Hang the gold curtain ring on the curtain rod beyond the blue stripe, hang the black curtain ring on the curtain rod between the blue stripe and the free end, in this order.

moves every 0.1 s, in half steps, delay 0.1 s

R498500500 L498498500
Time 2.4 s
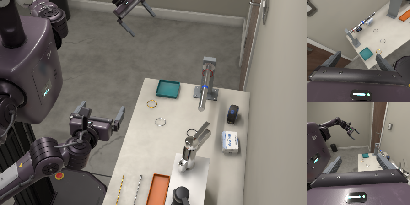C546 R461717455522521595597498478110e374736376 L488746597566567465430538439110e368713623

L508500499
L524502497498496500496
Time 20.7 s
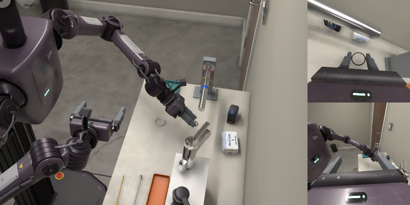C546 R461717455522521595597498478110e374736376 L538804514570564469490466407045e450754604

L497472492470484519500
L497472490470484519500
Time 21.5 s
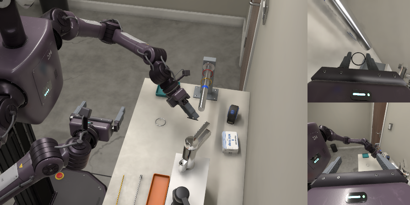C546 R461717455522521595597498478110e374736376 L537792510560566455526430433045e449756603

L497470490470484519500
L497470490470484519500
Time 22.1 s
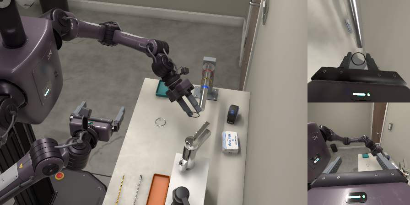C546 R461717455522521595597498478110e374736376 L537783507556561444552421467045e449758601

L525510507479488512500
L525512509485492510500
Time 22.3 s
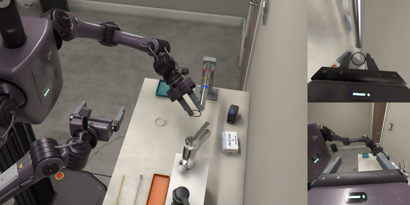C546 R461717455522521595597498478110e374736376 L539783506555558441558422478045e449759601

L517510508490496505500
L507506505
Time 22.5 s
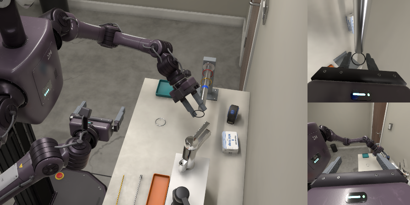C546 R461717455522521595597498478110e374736376 L542784507555557439562423484045e449760599

hold
hold
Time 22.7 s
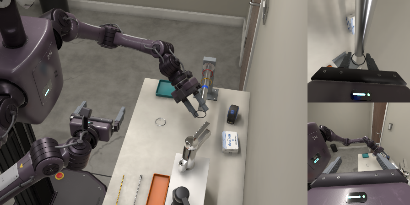C546 R461717455522521595597498478110e374736376 L543785508555556438563423486045e448761599

hold
L501498512
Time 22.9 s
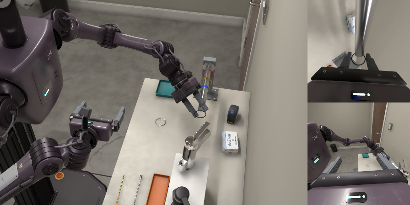C546 R461717455522521595597498478110e374736376 L543785508555556438563423486045e448761599

L503496526
L504496538
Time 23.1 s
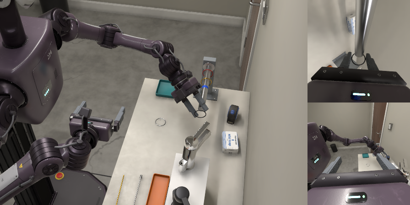C546 R461718455522521595597498478110e374736376 L543785509555556438563423486045e448760600

L507498544
L507500546
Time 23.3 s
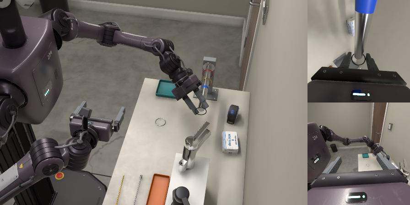C546 R461717455522521595597498478110e374736376 L544785513555556438562423486045e447759602

L509500549
L510502553
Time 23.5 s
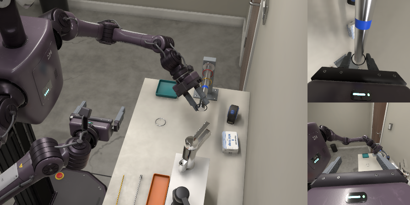C546 R461717455522521595597498478110e374736376 L545785518555556438562423486045e446758604

L510504553
L506502540
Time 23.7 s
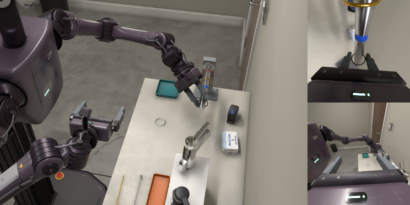C546 R461717455522521595597498478110e374736376 L546785522555556438563423486045e445756606

L503504524500500500527
hold
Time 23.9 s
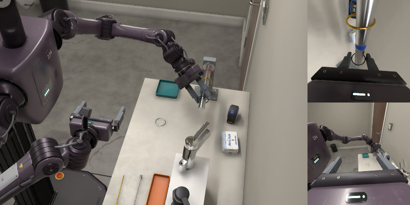C546 R461717455522521595597498478110e374736376 L547786528555556438562423486045e444755608

L498500502
hold
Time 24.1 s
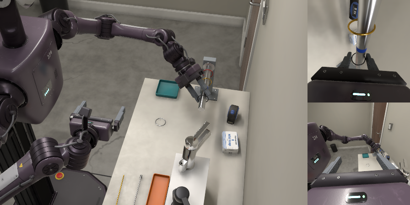C546 R461717455522521595597498478110e374736376 L548786529555556438563423486045e444755608

hold
hold
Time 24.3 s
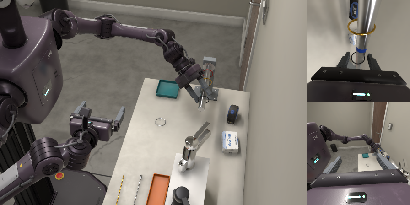C546 R461717455522521595597498478110e374736376 L548786529555556438563423486062e444755608

hold
hold
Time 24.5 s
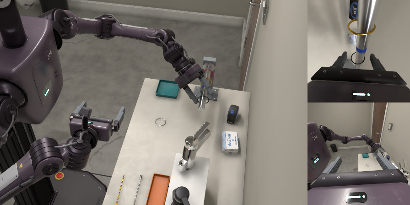C546 R461717455522521595597498478110e374736376 L548786529555556438563423486072e444755608

hold
hold
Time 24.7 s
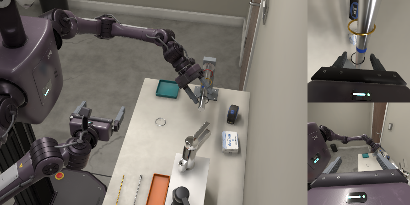C546 R461717455522521595597498478110e374736376 L548786529555556438563423486072e444755608

hold
hold
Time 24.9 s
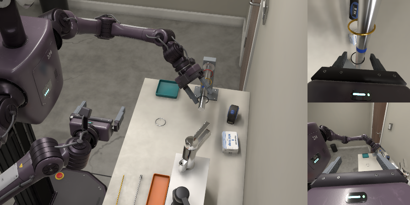C546 R461717455522521595597498478110e374736376 L548786529555556438563423486072e444755608

hold
hold
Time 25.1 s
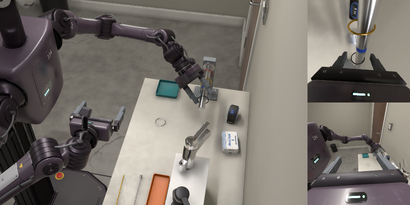C546 R461717455522521595597498478110e374736376 L548786529555556438563423486072e444755608

hold
hold
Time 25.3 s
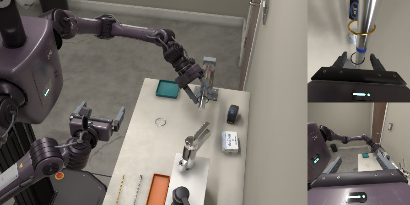C546 R461717455522521595597498478110e374736376 L548786529555556438563423486072e444755608

hold
L486488504500500500503
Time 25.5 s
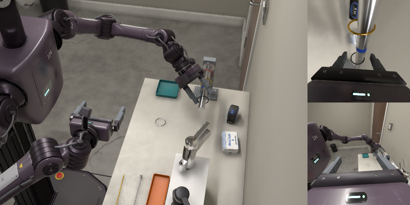C546 R461717455522521595597498478110e374736376 L548786529555556438563423486072e444755608

L473478507500500500508
L459464511
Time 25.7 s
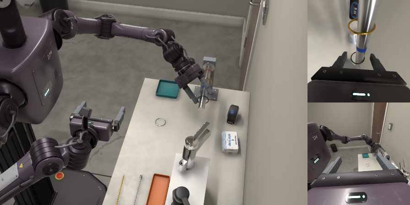C546 R461718455522521595597498478110e374736376 L547786529555556438563423486072e443755609

L447452516500500500522
L438444523
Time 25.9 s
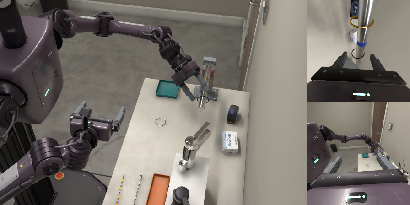C546 R461717455522521595597498478110e374736376 L543782530555556438563423486077e441753612

L435444527500500500514
L443450528
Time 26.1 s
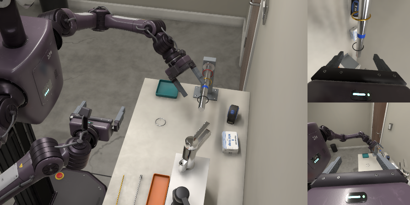C546 R461717455522521595598498478110e374736376 L536776533555556439563423486094e436749618

L452458525500500500504
L468470520
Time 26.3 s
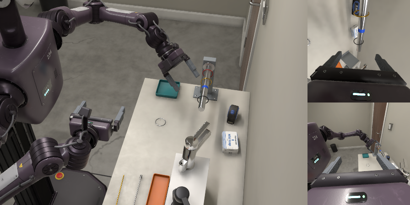C546 R460717455522521595598498478110e374736376 L530770536556556439563423486106e431742623

L479482510
L490490505
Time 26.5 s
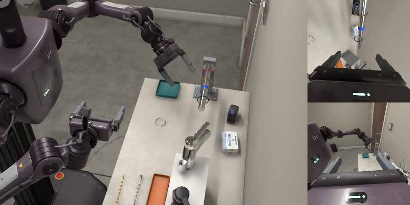C546 R460717455522521595597498478110e374736376 L526767538556556439563423486110e428737626

hold
hold
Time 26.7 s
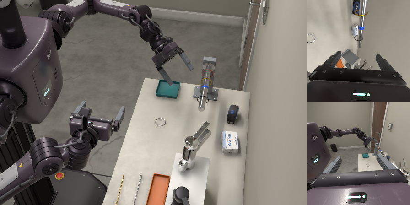C546 R461717455522521595597498478110e374736376 L525766539556556439563423486110e427735627

hold
L496498500
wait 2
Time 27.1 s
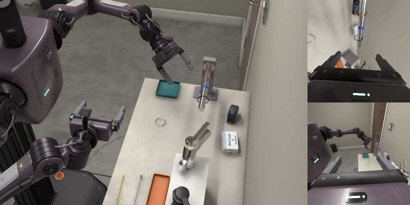C546 R461717455522521595597498478110e374736376 L525766539555556439563423486110e427735627

L494500503
hold
hold
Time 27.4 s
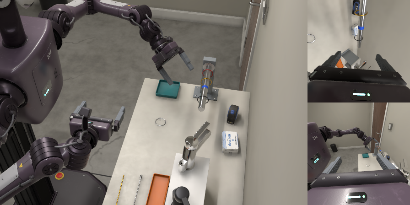C546 R461717455522521595597498478110e374736376 L525766539555556439563423486110e427735627

hold
hold
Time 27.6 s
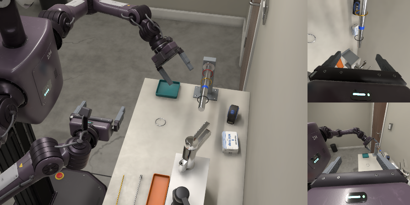C546 R461717455522521595597498478110e374736376 L525766539555556439563423486110e427735627

hold
hold
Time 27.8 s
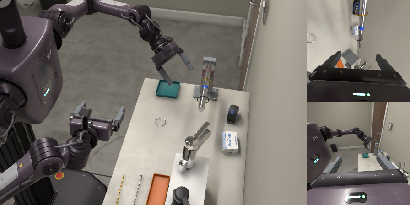C546 R461717455522521595597498478110e374736376 L525766539555556439563423486110e427735627

hold
hold
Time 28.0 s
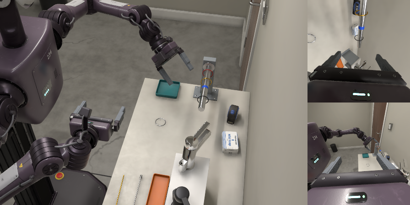C546 R461717455522521595597498478110e374736376 L525766539555556439563423486110e427735627

hold
hold
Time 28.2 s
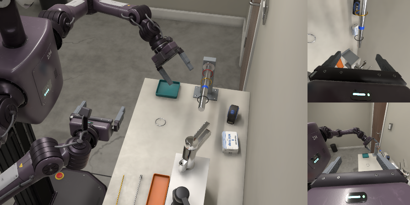C546 R461717455522521595597498478110e374736376 L525766539555556439563423486110e427735627

done
